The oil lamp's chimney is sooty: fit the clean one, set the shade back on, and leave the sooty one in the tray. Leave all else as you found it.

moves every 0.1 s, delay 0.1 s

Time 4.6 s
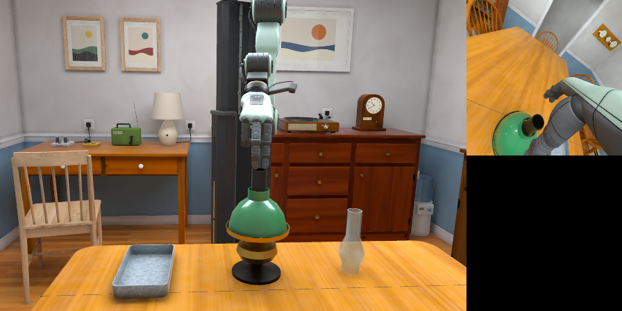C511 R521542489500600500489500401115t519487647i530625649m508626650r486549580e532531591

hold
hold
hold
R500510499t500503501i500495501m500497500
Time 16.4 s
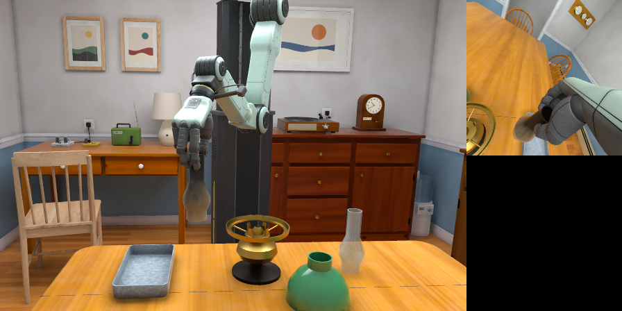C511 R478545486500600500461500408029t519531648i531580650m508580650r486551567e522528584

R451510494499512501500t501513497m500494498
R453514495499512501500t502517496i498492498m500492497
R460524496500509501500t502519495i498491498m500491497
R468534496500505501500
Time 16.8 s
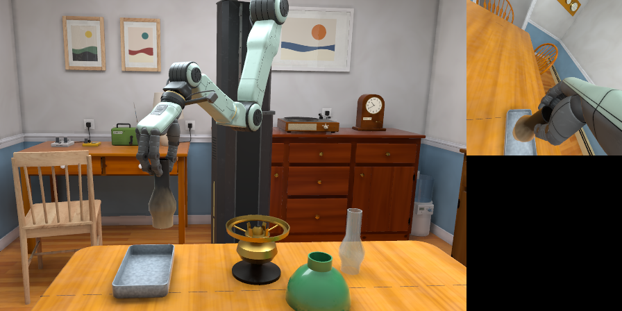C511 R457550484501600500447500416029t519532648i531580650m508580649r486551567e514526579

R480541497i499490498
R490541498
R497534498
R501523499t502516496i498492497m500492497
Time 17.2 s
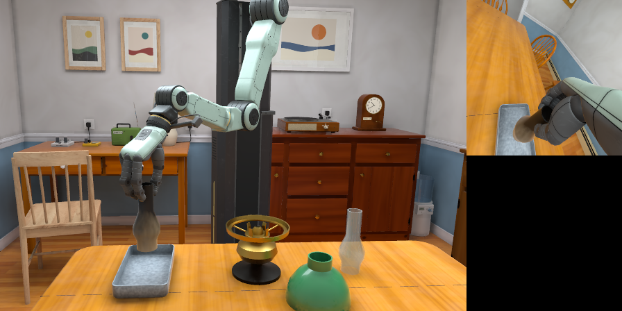C511 R448566484500600500444500417029t519532648i531580650m508580650r486551567e512525579

R502512499i498492498m500493498
R501505499t501515497
Rt501516496
Rm500492497
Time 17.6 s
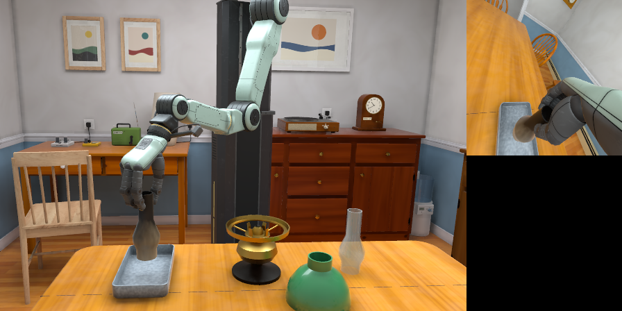C511 R449570484500600500444500417029t520532648i530580650m508580650r486551567e512525580

R501503499t501514497i499493498m500493498
R501511499t501513497m500494498
R500520499t501512497
R500523499
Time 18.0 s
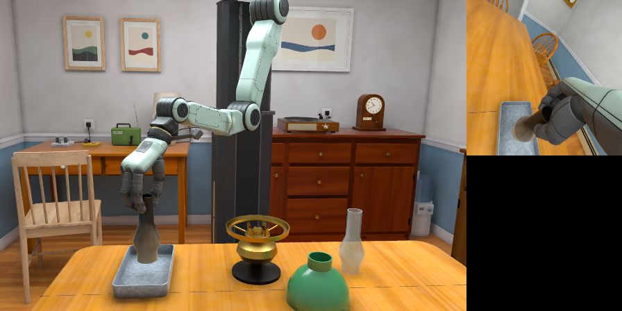C511 R449573484500600500444500417030t519532648i530580650m508580650r486551567e513526580

R500522499i499494499
R500518499
R500513499
R500507499
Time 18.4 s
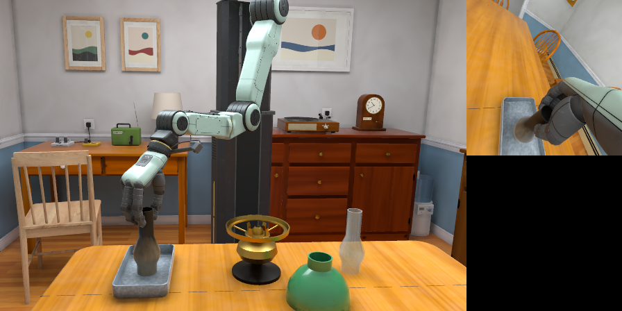C511 R449581484500600500444500417030t519532648i531580650m508580650r486551567e513526581

hold
hold
R501503499t501506499i500497499m500497499
R501503499500499500500t500499500i500499500m500499500
Ri500501500m500501500
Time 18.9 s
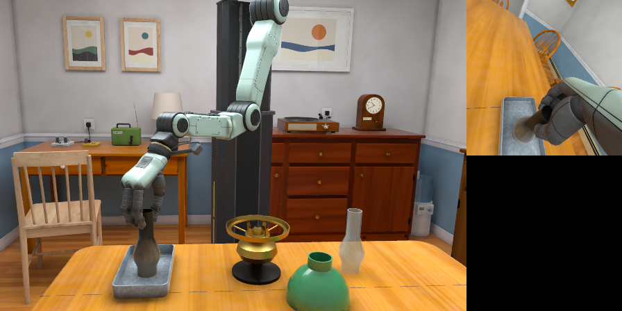C511 R449582484500600499444499417030t519531648i531580650m508580650r486551567e513526581

R500501499501499500500
R500492499t500500499i500502500m500501500
R500480499t500499500m500502500
R501466499t500495500i500505500m500506500r500500501
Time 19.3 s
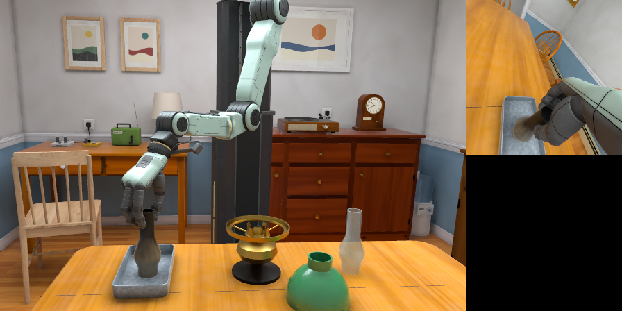C511 R449581484500600500445500416033t519529648i531582650m508582650r486551567e513526581

R504456499500499500500t500492501i500508500m500508500r500498506
R515458500500498500500t500490501i500510500m500510500r500497508
R528467501500496500500t500489500i500510500m500510500r500498508
R540482501501492500500t500489500i500510500m500510500r500499506
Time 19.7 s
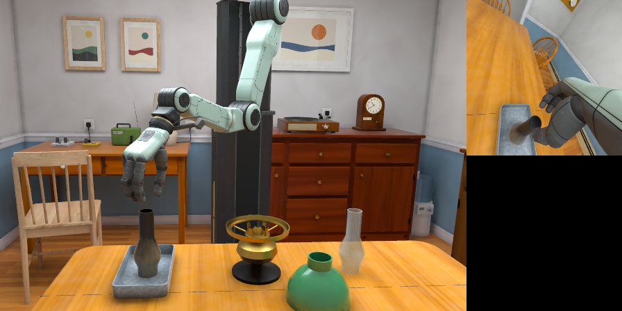C511 R451563484499600499447499416050t519522649i531590650m508590650r486549573e513526581

R548495502501488499500t500489500i500511500m500510500
R554502503501487499500t500489500i500511500m500511500r500500502
R555503503500488500500t500492500i500509500m500509500
R555504503500489499500
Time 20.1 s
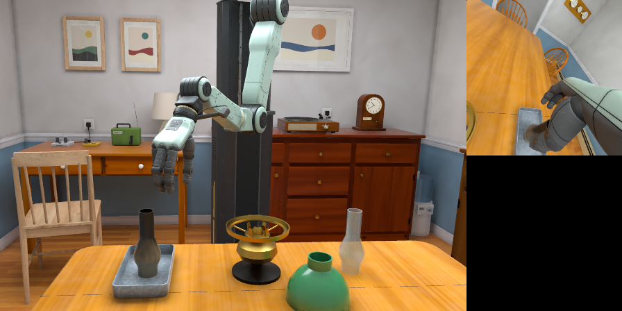C511 R471558485499600500460499408077t519508649i531604650m508604650r486548579e521529586

R556505503501489499500
R556504502501488499500
R555504502500488499500
R555504503500489499500
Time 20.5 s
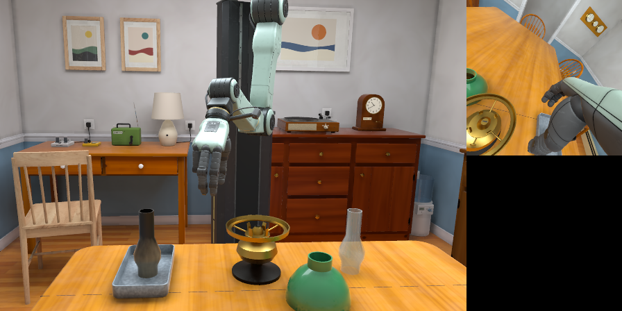C511 R495559487499600500476500403087t519503649i531609650m508609650r486548579e528531593

R555504503500489499500
R555504503500488499500
R555504503501488499500
R555504503501489499500
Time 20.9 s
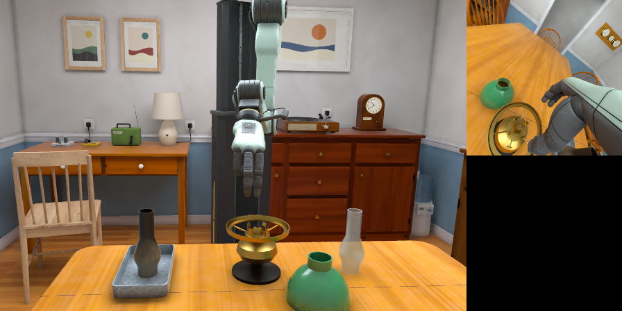C511 R520560489499600499493499400087t519503649i531609650m508609650r486548579e533532599

R555504502500489499500
R555504503500489499500
R555504503500488499500
R555504503500488499500
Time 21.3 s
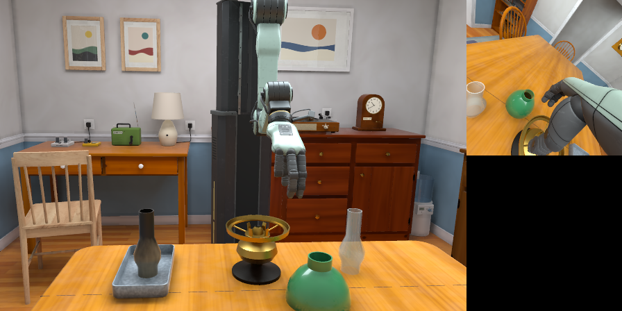C511 R544561490499600500510500400087t519503649i531609650m508609650r486548579e535532601

R555504502500489499500
R555504502501489498500
R554504502501489498500
R548507502500490499500
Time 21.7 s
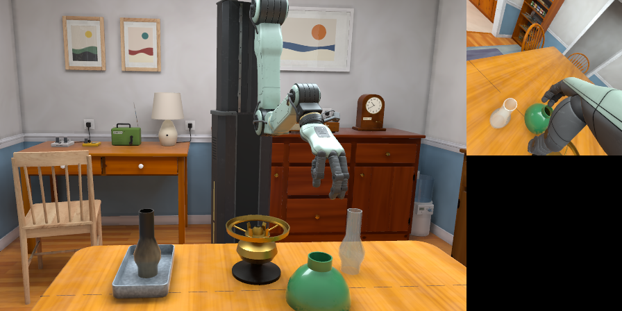C511 R568562492499600500527500404087t519503649i531609650m508609650r486548579e538532599

R539512502500491499500
R524516500500494499500
R511517498
R503512498
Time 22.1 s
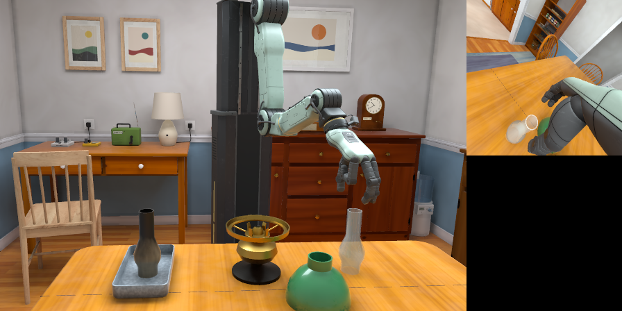C511 R585566493499600500539501408087t519503649i531609650m508609650r486548579e540532597

R501506499
hold
hold
hold
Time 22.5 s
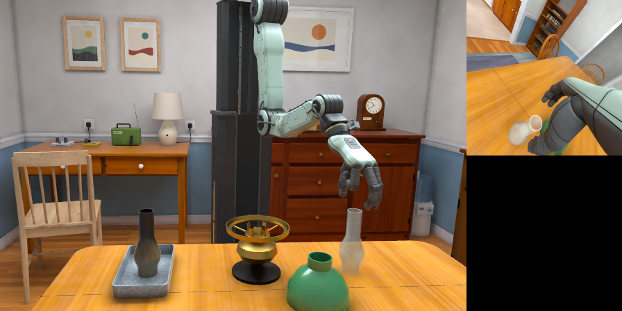C511 R586569493500600500539500408087t519503649i531609650m508609650r486548579e540532597

R499510499t501502500i500499500m500497500
R499519499t501506500i500495500m500493500
R499527500t500509500i500492500m500490500
R500530500t500510500i500490500m500489500
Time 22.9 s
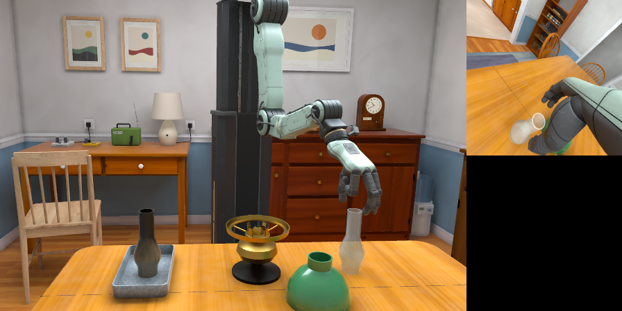C511 R585573493500600500539500408079t520507649i531606650m508604650r486548579e540532598

R500527500t500510500i500490500m500490500
R500520500t500509500i500490500m500490500
R500511500t500509500i500490500m500490500
R500504499t500509500i500490500m500489500
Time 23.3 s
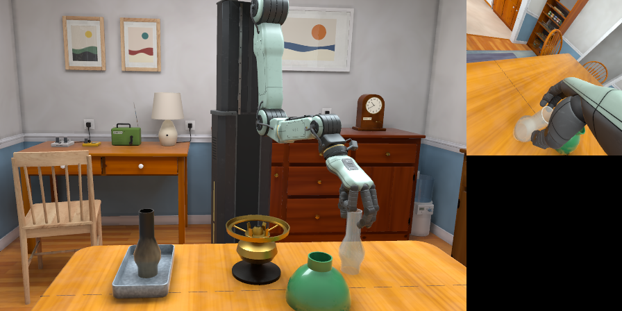C511 R585583494500600500539500408054t520519649i531593650m508590650r486548579e539532599

Rt500510500m500494500
Rt500510500i500493500m500494500
Rt500504500i500494500
Rt500500499i500498499m500498499
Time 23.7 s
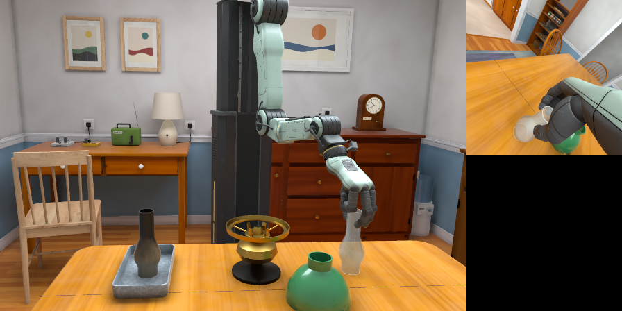C511 R585583494500600500539500408033t520530649i531582651m508582651r486548579e539532600

Rt501511497i499494498m500493497r500500499
Rt502523494i499490497m499489496r500500496
Rt502527492i498488497m499487495
Rt501519495i499492498m500491497r500500496
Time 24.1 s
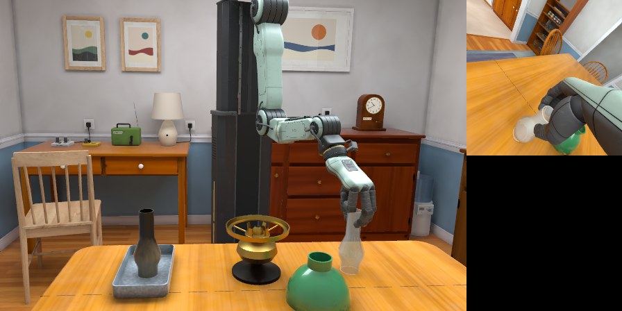C511 R585583494500600500539500408029t520532648i531579649m508580650r486548577e539532600

R500500499t501514496i499494498m500492497r500500497
R500492499t501513497r500500497
R500482499t500512497i499495499m500493498r500501497
R500469498r500501497
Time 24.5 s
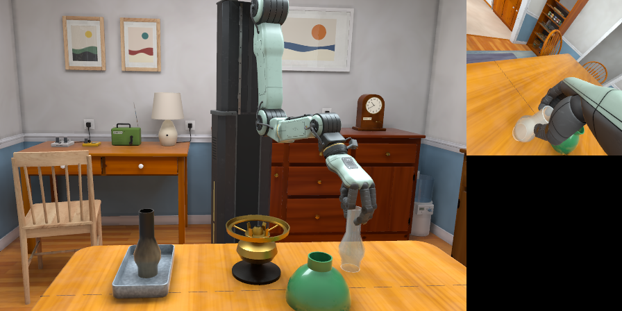C511 R585581494500600500539500408029t520532648i531579649m508580650r486549573e539532600

R500459499t501514497i499494499r500501497
R499454499t501515496i499493498m500491497r500501497
R497452499t501516496r500501498
R490452497t501518496i499491498m499489497r500502498
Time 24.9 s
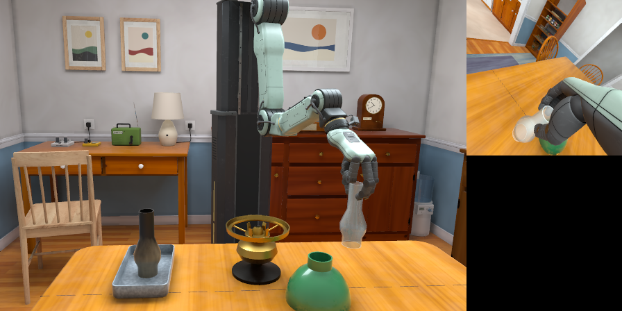C511 R585562494500600500539500408029t520532648i531579650m508581650r486550569e540532597

R483455497501501500500t501517496i499492498
R473463496501505500500
R465472496501509500500t501515496i499493498m500492496
R457483495501512500500t501513497i499494499m500493497
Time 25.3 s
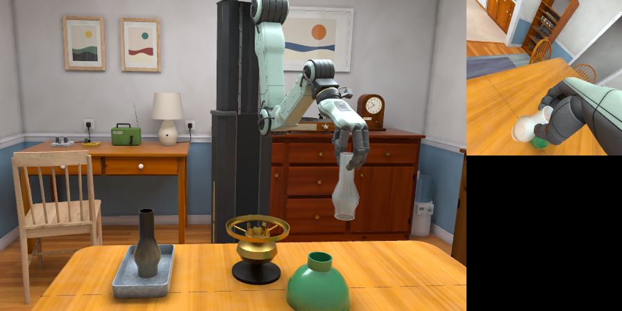C511 R576543493500600500534500406029t520531648i531579650m508580650r486552567e541531592

R452491494500513501500t500512498i499495499
R449497495500513501500
R449501495500513501500m500494498
R449503494500512500500t501511497i500496499
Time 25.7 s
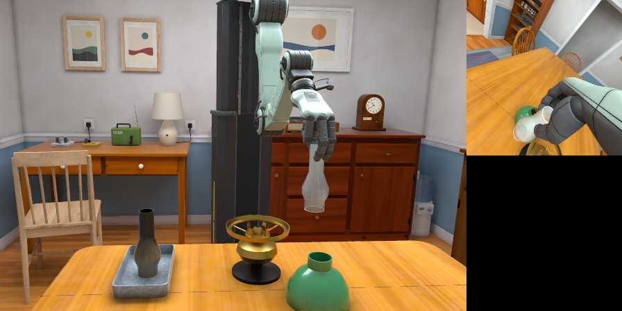C511 R555539492501600500516500401030t519531649i531579650m508580650r486552567e538531592

R449503494500512500500t500509498i500497499m500495498
R449503495501512501500t500507498
R451504495501512501500
R458507495500510501500t501510498i499496499
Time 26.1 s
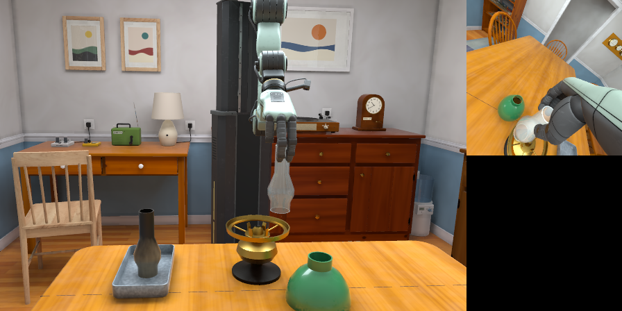C511 R533540490501600500498500400030t519530649i531579650m508580650r486552567e534531592

R467512496500508501500t501514497i499495499m500493498
R481515497500505501500t501516496i499494498m500492497
R493516498t501516496i499493498
R498511499
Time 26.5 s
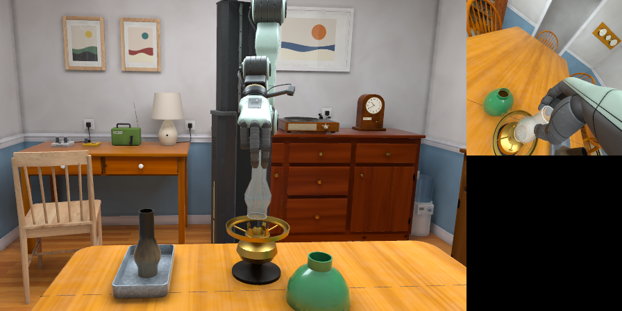C511 R521545489501600500488500401029t519531648i531579649m508580650r486552567e532531593

R500505499
hold
hold
hold
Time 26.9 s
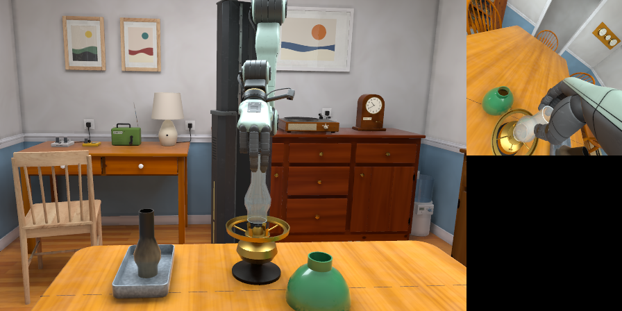C511 R520546489501600500488500401029t519531648i531579649m508580650r486552567e532531594

R501505498
R502510497
R502512497
R501512498
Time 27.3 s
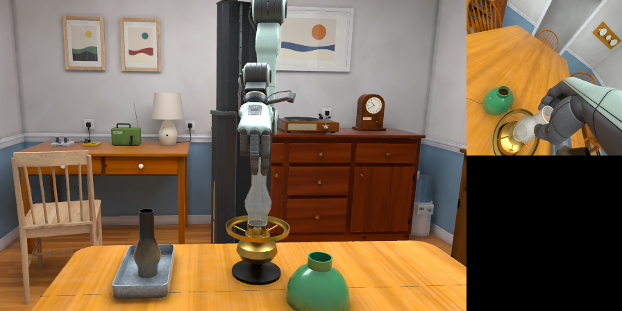C511 R521549489500600500488500401029t519531648i531579649m508580650r486552567e532531594

R500513499
R500513499
R500511499
R500509499
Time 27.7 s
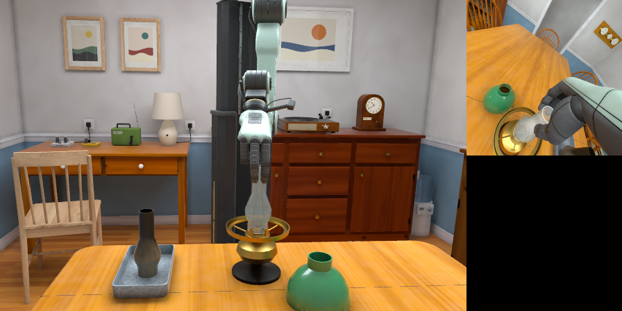C511 R521554488501600500488500401029t519531648i531579649m508580650r486552567e533532596

R500507499
hold
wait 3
Rt501508498i499496499m500496499
R500503499500499500500t501500500i500499500m500499500
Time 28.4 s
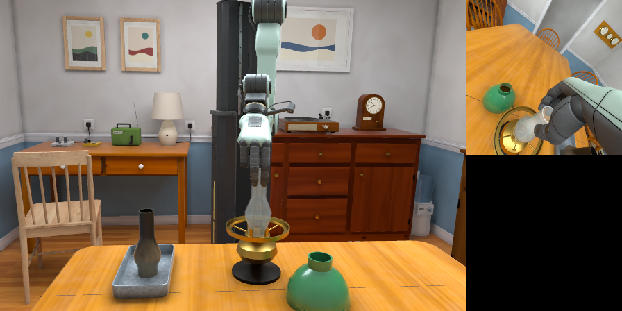C511 R521555488500600500488500401029t519531648i531579649m508580650r486552567e533532597

R500503499500498500500t500499500i500501500m500501500
R500501499
R500493499t499500500i500501500m500501500
R500483498t500499500i500501500m500501500
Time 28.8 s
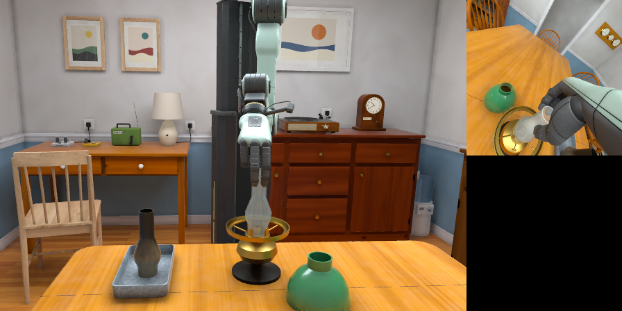C511 R521555489501600500490500401033t519529649i531580650m508582650r486552567e533532597

R501470498t500496500i500505500m500505500r500500501
R504462496t500491500i500509500m500508500r500498505
R515471485t500490500i500511500m500510500r500499506
R527485473501499500500t500490500i500512500m500511500r500499506
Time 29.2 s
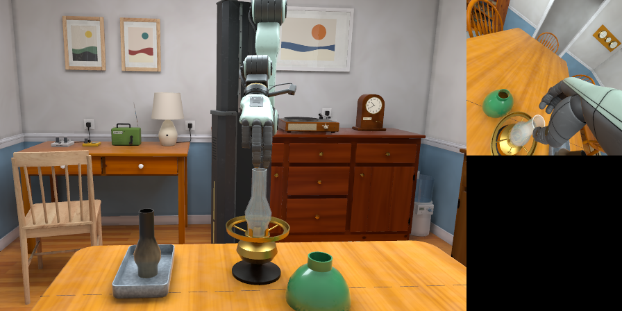C511 R522541487500600499490499401046t519523649i531587650m508588650r486551570e532531592

R535499467t500490500i500512500m500511500r500499506
R537507464t500489500i500511500m500511500r500499505
R536511465t501489500i500511500m500511500r500499504
R536514466499499500500t501489500i500511500m500511500
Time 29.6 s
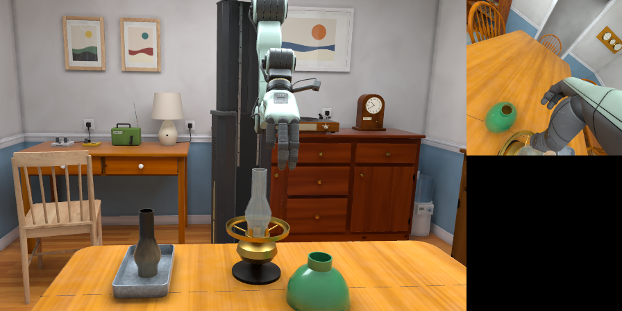C511 R537541473500600501491501400074t519510649i531603650m508603650r486549578e534528579

R534521468t500489500i500511500m500510500
R530529471t500491500i500508500m500508500
R524539477
R517546483
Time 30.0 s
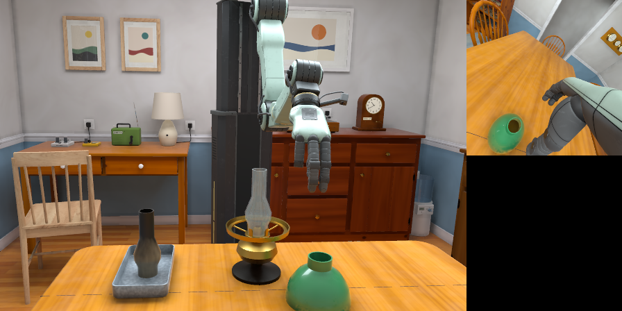C511 R551550460500600501491501400100t519496649i531616650m508615650r486549579e539524570

R509551491
R504552496499500500500
R500550498
R499546499
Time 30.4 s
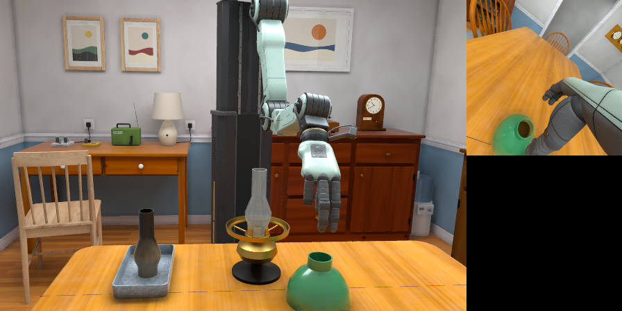C511 R555571457499600501492501400102t519495649i531616650m508616650r486549579e541524571

R499535500
R499524500
R499513499
hold
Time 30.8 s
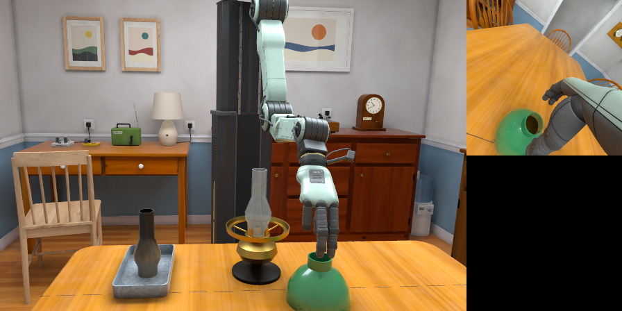C511 R554584457500600500492500400102t519495649i531616650m508616650r486549579e541525572

hold
R500503499
hold
hold
hold
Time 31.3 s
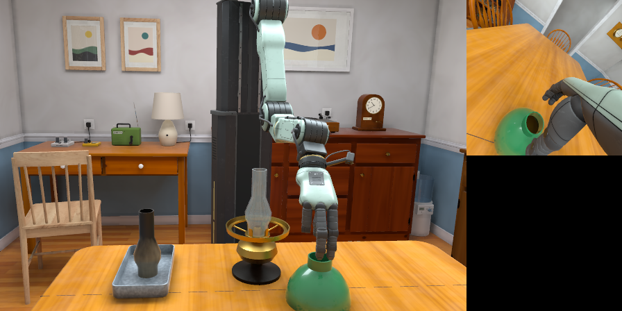C511 R554584457500600500491500400102t519495649i531616650m508616650r486549579e541525572

R500508500t500503500i500496500m500497500
R500515500t500506500i500492500m500494500
R500522500t500509500i500490500m500491500
R500525499t500510500i500490500m500490500
